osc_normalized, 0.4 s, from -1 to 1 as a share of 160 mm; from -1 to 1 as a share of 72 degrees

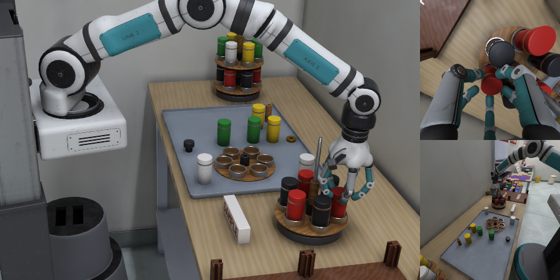R 633 -330 119, -4 4 -100, 40 92 2, 46, tips 0 -31 146, 29 -10 146, 18 25 146, -19 25 146, -29 -10 146. Base. Camera -131 -1327 873, 34 82 -46, 93 -37 3

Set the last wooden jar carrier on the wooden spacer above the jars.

[0.000, 0.001, 0.067, 0.000, 0.000, 0.000, 0.44, 0.000, 0.016, 0.006, -0.015, 0.008, 0.006, -0.006, -0.006, 0.007, 0.016, -0.016, 0.006, 0.011, 0.006, 0.006, 0.000, 0.000, 0.000]
